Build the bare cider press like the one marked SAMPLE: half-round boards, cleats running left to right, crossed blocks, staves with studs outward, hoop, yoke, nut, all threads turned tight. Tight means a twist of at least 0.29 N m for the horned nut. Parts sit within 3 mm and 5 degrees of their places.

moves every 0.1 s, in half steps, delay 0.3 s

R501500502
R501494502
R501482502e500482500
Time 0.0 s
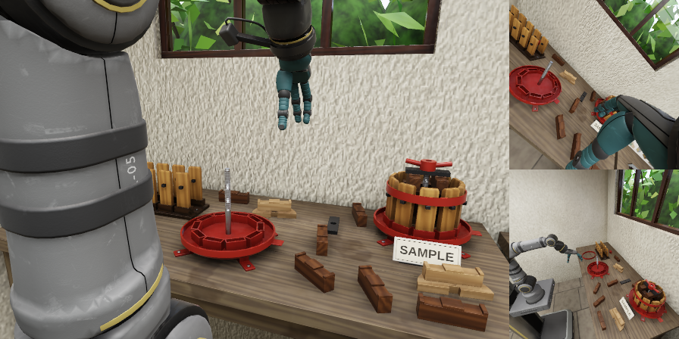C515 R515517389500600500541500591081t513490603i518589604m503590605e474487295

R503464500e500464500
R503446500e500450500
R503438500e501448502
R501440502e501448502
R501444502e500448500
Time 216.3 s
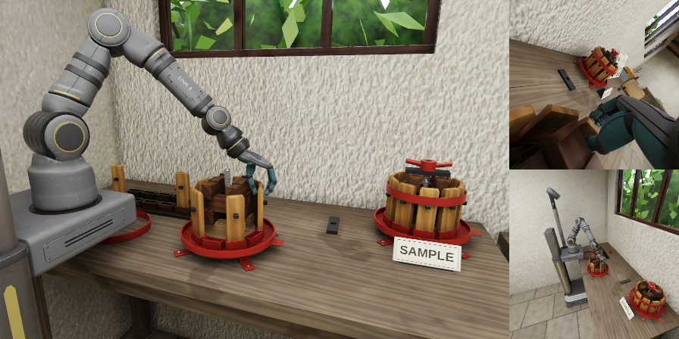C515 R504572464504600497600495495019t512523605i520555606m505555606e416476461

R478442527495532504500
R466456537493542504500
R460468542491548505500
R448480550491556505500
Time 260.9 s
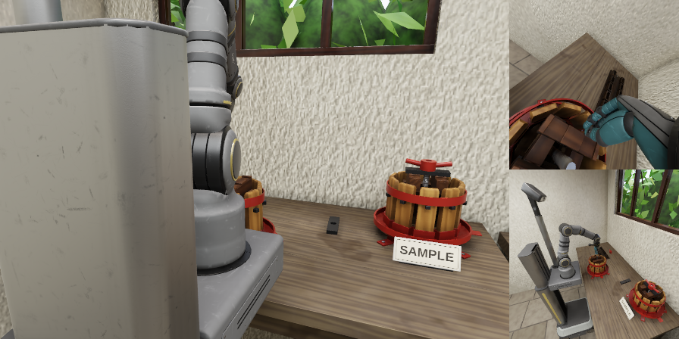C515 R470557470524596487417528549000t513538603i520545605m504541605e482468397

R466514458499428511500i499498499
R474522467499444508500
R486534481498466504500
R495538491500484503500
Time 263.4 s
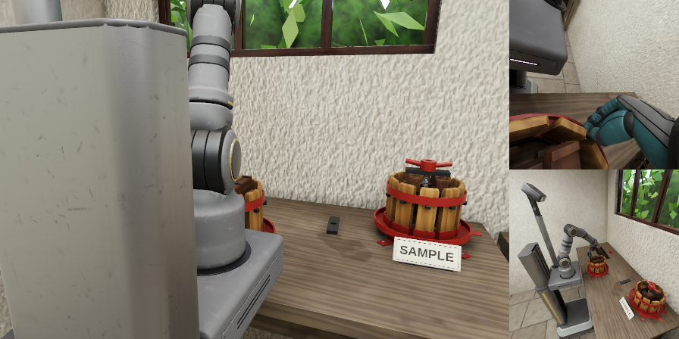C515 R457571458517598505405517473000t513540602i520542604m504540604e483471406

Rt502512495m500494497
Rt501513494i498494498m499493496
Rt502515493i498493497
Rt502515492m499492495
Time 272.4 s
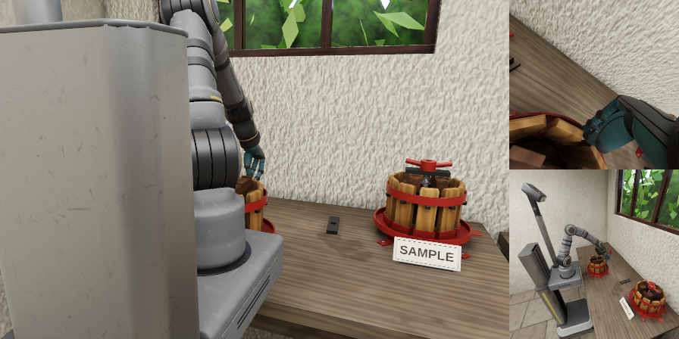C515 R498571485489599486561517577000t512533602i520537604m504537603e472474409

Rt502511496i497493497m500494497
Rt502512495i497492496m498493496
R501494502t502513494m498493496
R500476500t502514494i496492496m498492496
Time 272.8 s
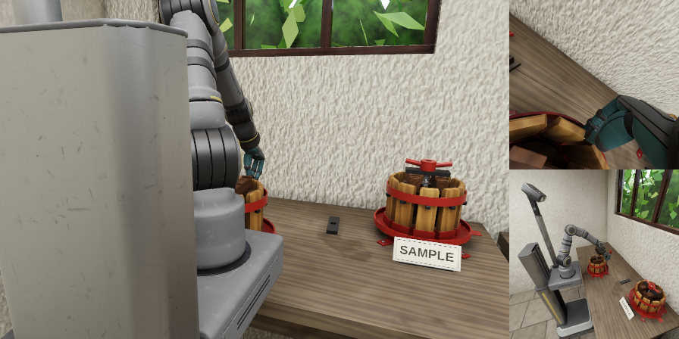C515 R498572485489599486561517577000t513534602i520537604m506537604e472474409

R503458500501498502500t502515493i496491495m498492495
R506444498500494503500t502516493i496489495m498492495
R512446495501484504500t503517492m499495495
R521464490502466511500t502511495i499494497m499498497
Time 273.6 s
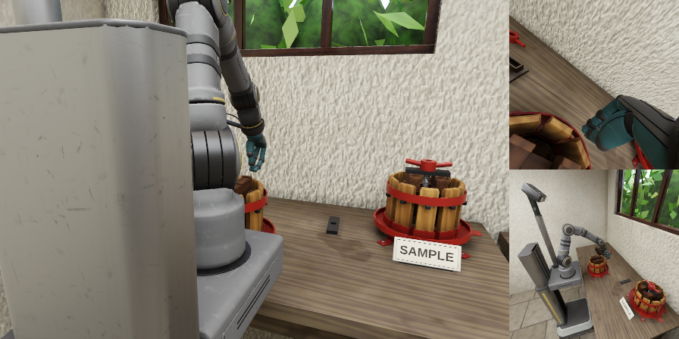C515 R500562484487598486550519584000t513536602i520538604m504537603e476470403

R547526484500422524500t499497501
R537534484499434520500t502518492i497490495m499491494
R525544486497452515500t504528486i495485493m498487491
R509550489499472508500t504526486i495487493m498487491
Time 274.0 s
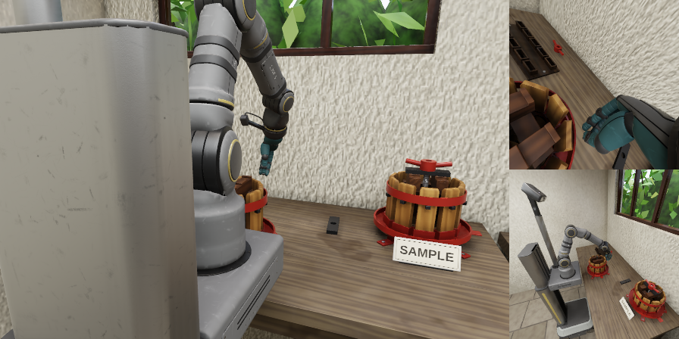C515 R506564481482596480513523596000t513531602i521542605m504540605e488471404

R501548492t502516492i496494497m497493495
R496534495500496500500t501508496i499496498m498497498
Rt500499500i501499500m498500501
Rt499493501i501502501m498503502
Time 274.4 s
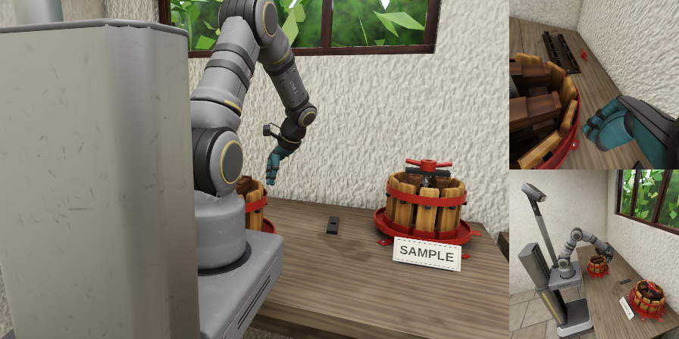C515 R511572478481594473478523595000t513537601i519538604m506538603e497477411

hold
hold
R499498498t501509497i498495498m500496497
R495498497t504526487i495486493m499487491
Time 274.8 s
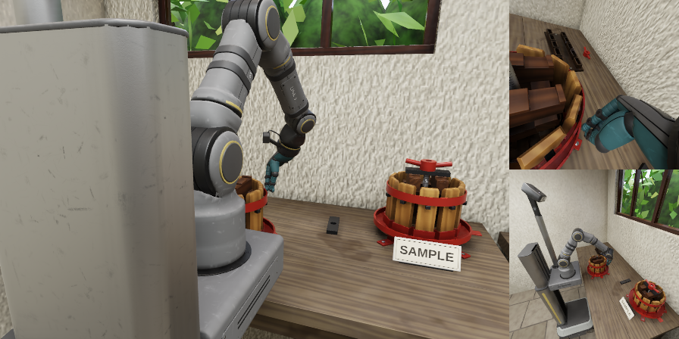C515 R511575478481594472478523595000t513534601i521541605m504540605e498478412

R492498497t505533481i494483490m498483488
R492500497t504524485i496487492m498488491
R492500497t499493504i502505502m500505503
R493500498t499494503
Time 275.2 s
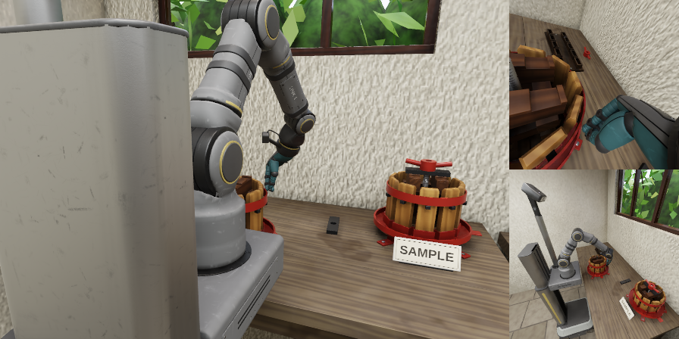C515 R510575477481594472478523595000t513537600i519538604m505538603e498478412

Rt498494503i503504502m499506504
Rt498497501
R499500498m500501500
Ri499500500
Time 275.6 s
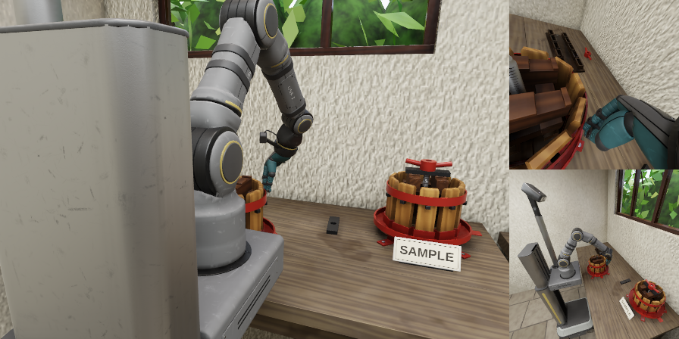C515 R509575477481594472478523595000t513535602i521543606m505541605e497477411

Rt501500501
R502498499i499500500m500499500
R504480502
R508460503t501499501i500503500m500504500
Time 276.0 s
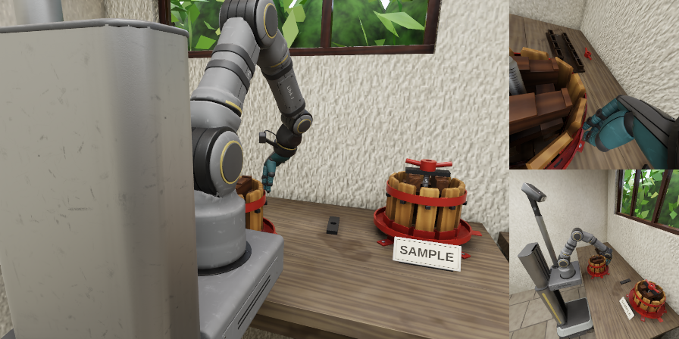C515 R508575477481594472478523595000t511533603i521543606m505543606e497477411

R517450507500508500500t500493500i500512500m500510499
R528458508502520499500t501489500i500515500m501515499
R546480513502540496500t500484500i500518499m501518500
R561504519503562492500t500482500i500519499m500518500
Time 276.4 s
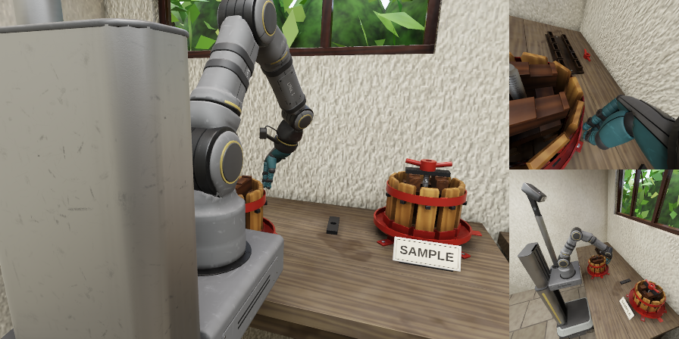C515 R509572477481594472478523595000t512532604i520543606m505543606e496476410

R574526521505580488500
R581538523505590485500m500507500
R585546522505594485500
R585548525503596485500e462528557
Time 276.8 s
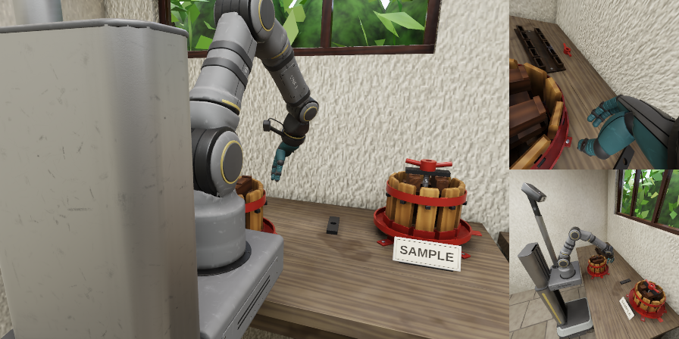C515 R515568479478595477498523597031t512518604i520561606m506562605e495475408

R585552525501598483500
R583552526500598482500
R582552524499596480500
R582550524497596481500
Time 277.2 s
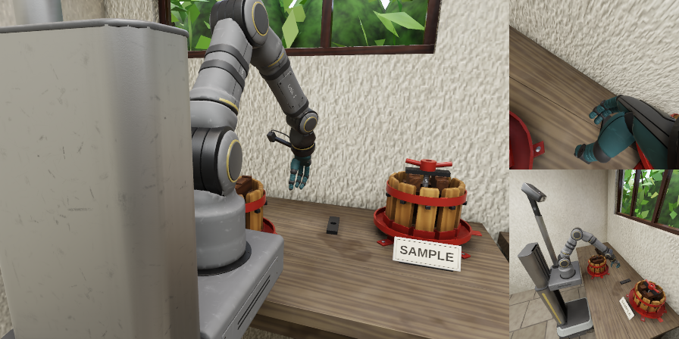C515 R531576484478597494557518580046t512510604i520569605m505569605e493477413

R582550527496594480500
R582554527493594480500
R576558527491588481500
R571562524491582484500
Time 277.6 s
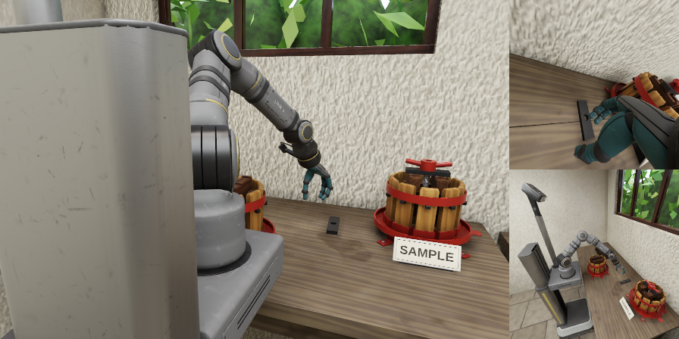C515 R546585489486599503593512535047t512510604i520569605m506569605e480491430

R553562515492562488500
R533558508495540494500
R514540504497520497500
hold
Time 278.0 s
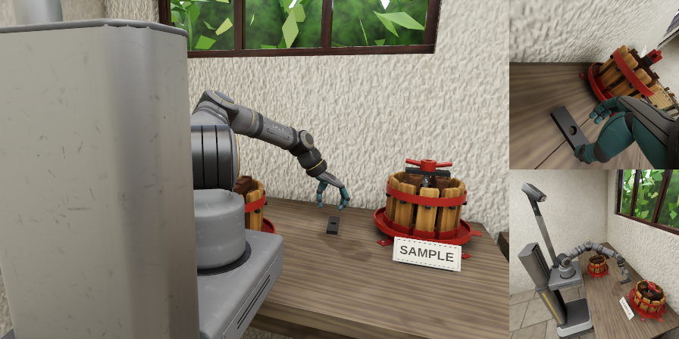C515 R558594493497600502599504489047t512510604i520569605m506569605e477520443

hold
hold
R500510500
R500524500503500500500t500504500i500497500m500497500
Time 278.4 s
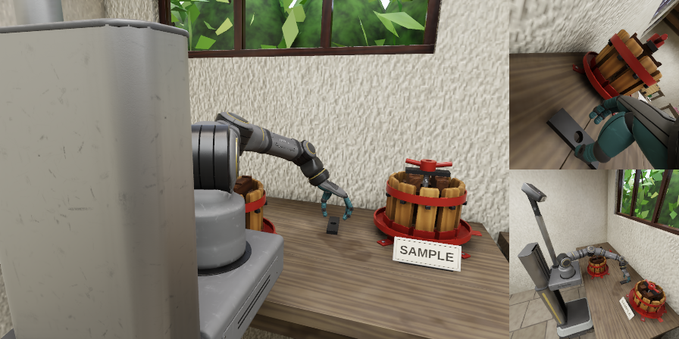C515 R562602494500600500596500471047t512510604i520569605m506569605e486532443

R500536500t500506500i500495500m500495500
R501538502i500495500m500495500
R500528500t500505500i500495500m500495500
Rt500504500i500495500m500495500
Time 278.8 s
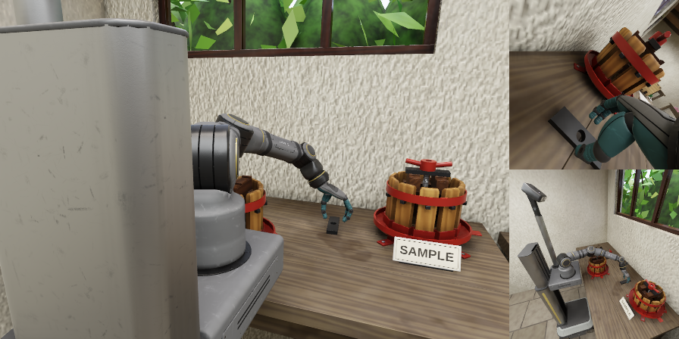C515 R562604494500600500596500471044t512511604i520568605m506567605e486533443

R502504499t500499500i500495500m500495500
Ri500495500m500495500
Ri500495500m500495500
Ri500495500m500495500
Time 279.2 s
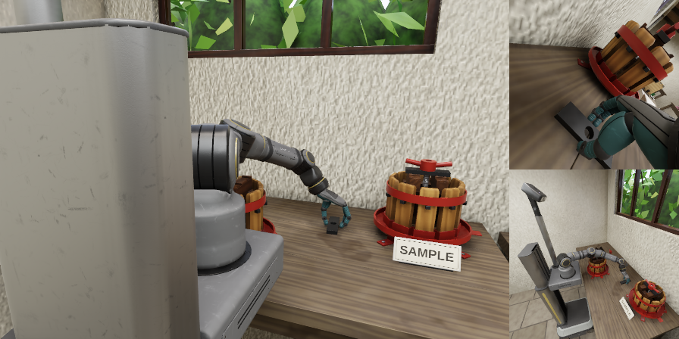C515 R562609494500600501596500471033t512516604i520561605m505561605e487536443

Ri500495500m500499500
Rt501506500i500498500m500498499
Rt502516497i499495498m500494497
Rt502525494i498491497m499490496
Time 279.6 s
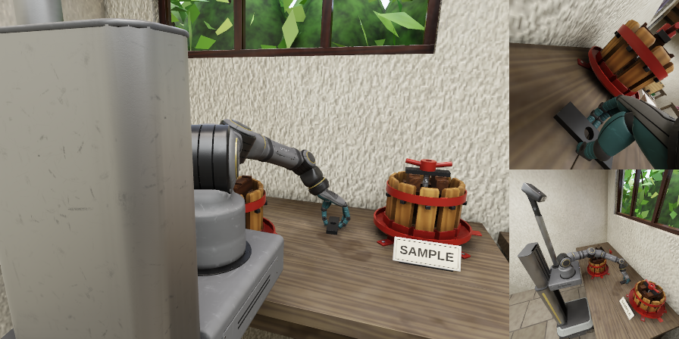C515 R562609494500600501596500471030t512513604i520556605m506556606e487536443

Rt502525493i498490496m499489495
Rt502525493i498488496m499488495
hold
hold
hold
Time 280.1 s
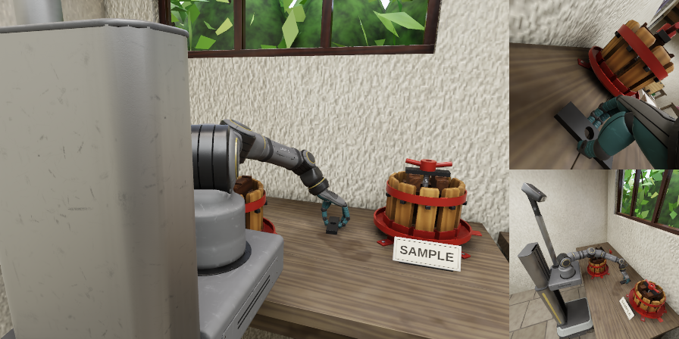C515 R562609494500600501596500471027t512516604i519556605m505556605e487536443

R500478497500498500500
R502456496498492501500
R505432485500476503500
R512418471500456506500
R516412454498436507500e467376486
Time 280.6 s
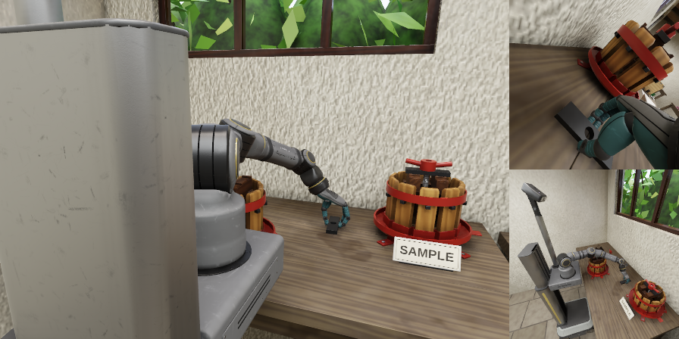C515 R562607494500600501596500471027t512517604i519556605m505556605e487536443

R518410442495424507500
R519412436495416507500
R519414433495412507500
R519416433495410504500
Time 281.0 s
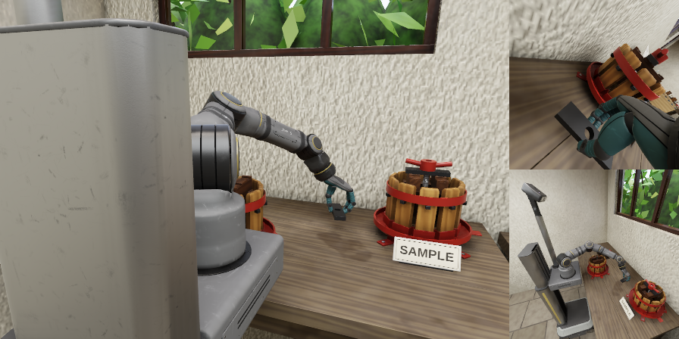C515 R564594489497600500600503498027t512517604i519556605m505555605e481521443

R519414433498410501500
R519414433502410499500
R519414433506412498500t501525493m500488496
R519418436510420496500
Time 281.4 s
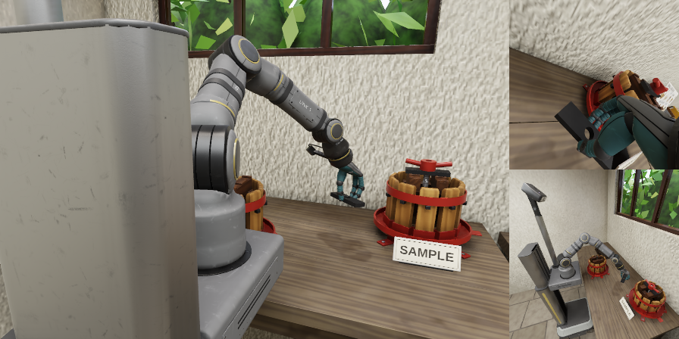C515 R567580477495600495587507548027t512517604i519556605m505555605e489493431

R517424440511430498500
R513436451509450498500
R511450464506470500500
R507470481503486500500
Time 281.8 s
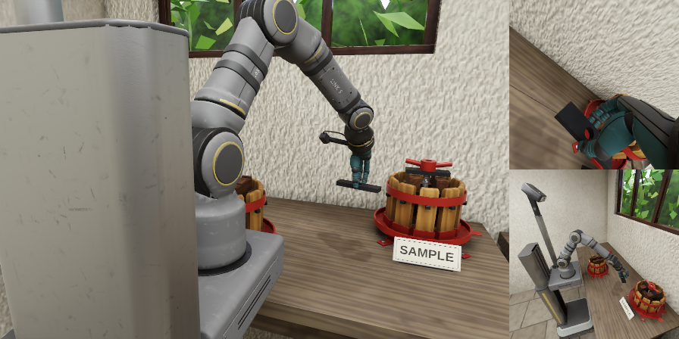C515 R569568467498600495558505581027t512517604i519556605m506556605e505478407

hold
hold
R502498499
hold
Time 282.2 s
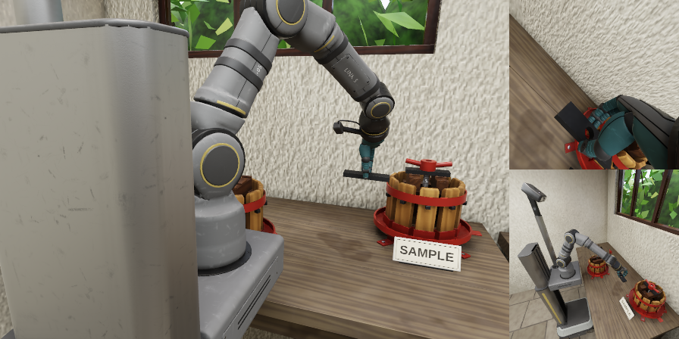C515 R571559460500600500537500593027t511517604i519556605m506556605e507474397

hold
B500505500
B500514501
B499525501
B499535502
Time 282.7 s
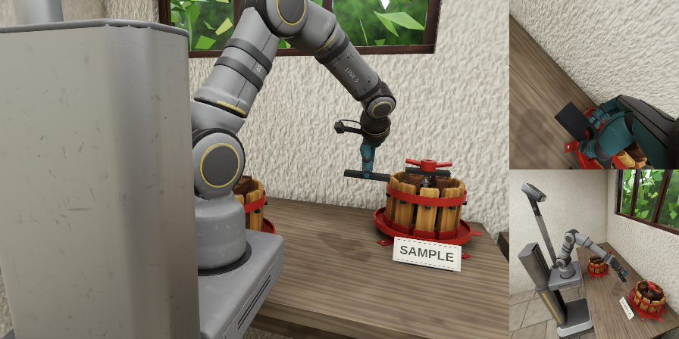C515 R571559460500600500537500593027t511517604i519556605m506556605e507474397

B499544502
B499552503
B499560503
B499565503
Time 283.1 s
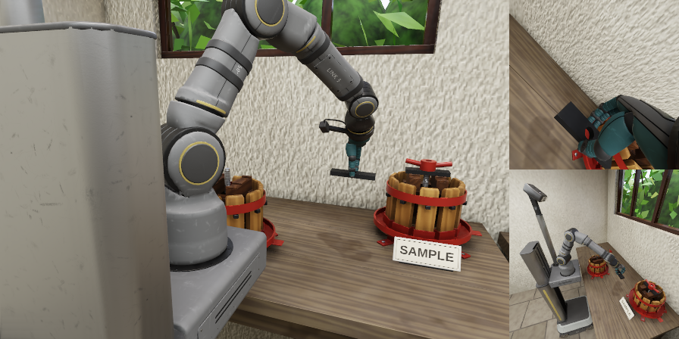C515 R561559464500600500536500593027t511517604i519556605m506556605e499474400

B498569503
B498572503
B498574503
B499573504
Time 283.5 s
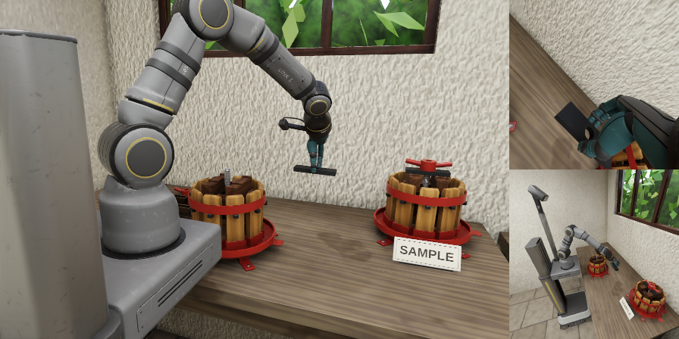C515 R537559474500600500536500593027t511517604i519556605m506556605e477474409

B498570504
B498566503
B498561502
B499555503
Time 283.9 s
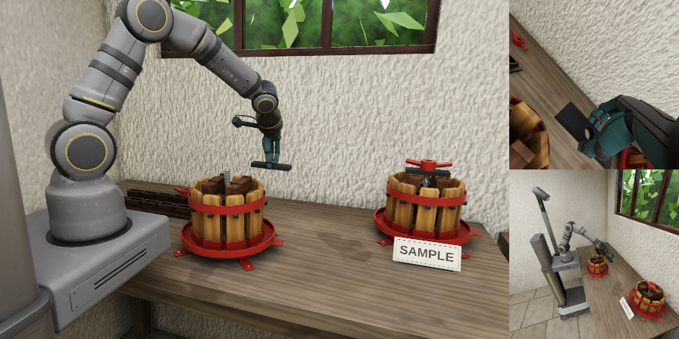C515 R512559484500600500535500594027t511517604i519556605m506556605e449474419

B499547503
B499538502
B500529501
R504498499501500502500t503525493i500488497m499487494 B500519501
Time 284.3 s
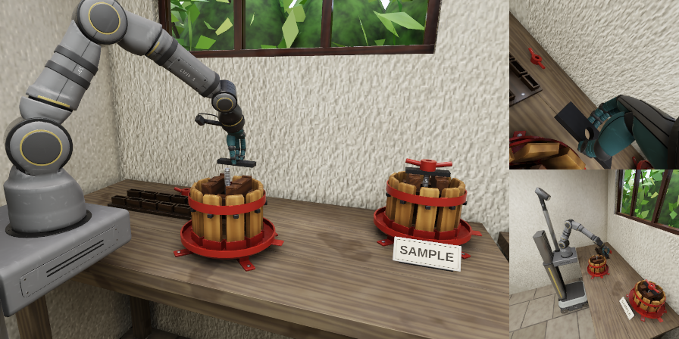C515 R484559494500600500534500594027t511517604i519556605m506556605e424474428

R503498500
hold
hold
hold
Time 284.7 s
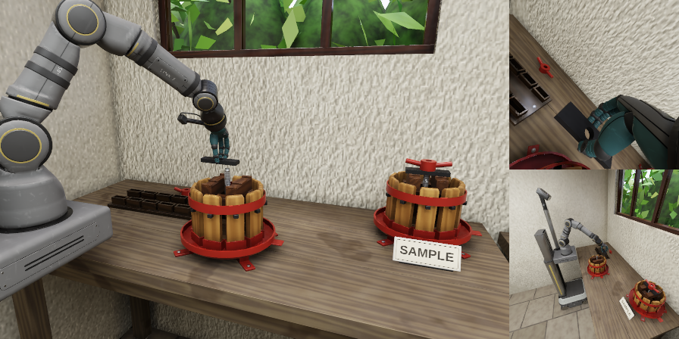C515 R474559498500600500534500594026t512517604i520555605m506556605e412474433

hold
hold
hold
R506490482
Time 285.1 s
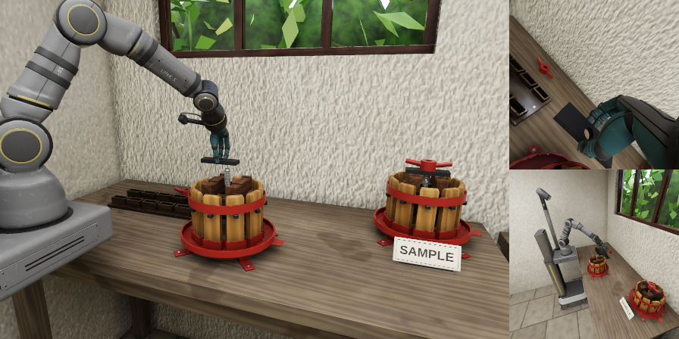C515 R474559498500600500534500594026t512517604i521555605m506556605e412474433

R510480460
R519466428
R524456402
R528452386
R528454380t504525493m499487495
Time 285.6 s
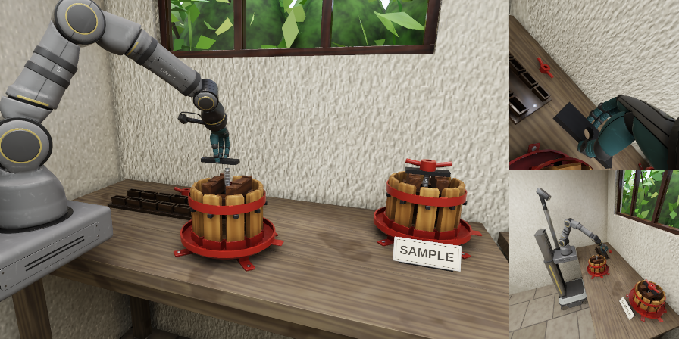C515 R475557496500600500534500594026t512517604i521555605m506556605e411474431

R526468393
R522482415
R512506447
R508522472
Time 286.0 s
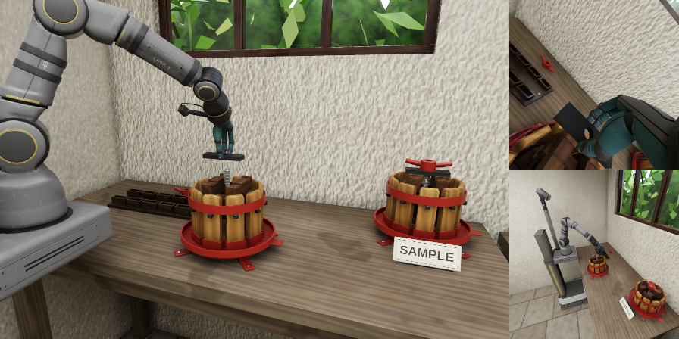C515 R479551480500600500534500594026t512517604i521555605m506556605e408470424

R504522489
hold
hold
hold
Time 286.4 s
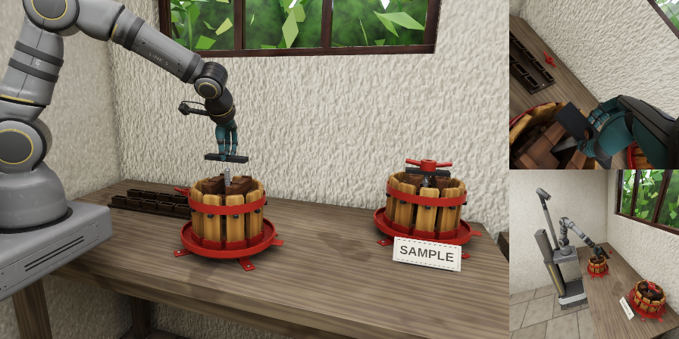C515 R482550466500600500534500594027t513516604i521555605m506555605e408470421

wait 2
R500498503
hold
R500500503
hold
R498498501
hold
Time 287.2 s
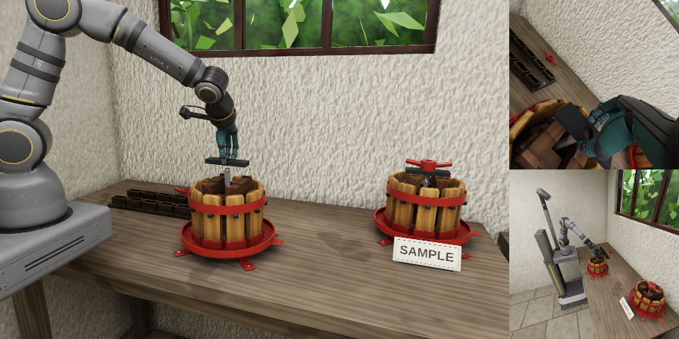C515 R482551465500600500534500594027t513516604i521555605m506555605e409470421

hold
R501504502
R501512502500498500500
R501524502
R500530500
R500534500
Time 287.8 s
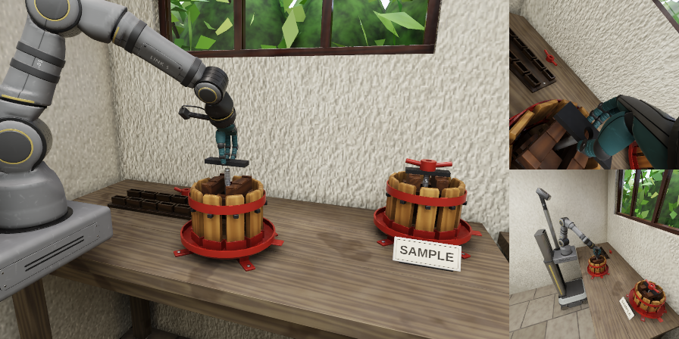C515 R482552465500600500534500594027t513516604i521555605m506555605e409470421

R500534500
R500530500
R500524500
R500514500
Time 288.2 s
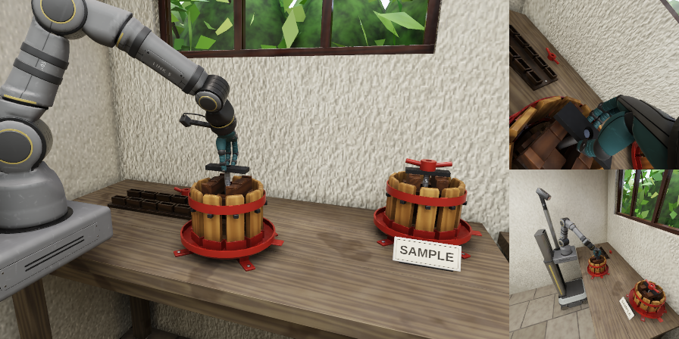C515 R482557466500600500533500594027t513516604i521555605m506555605e411471422

hold
hold
hold
Rt502519495i498491497m499491496
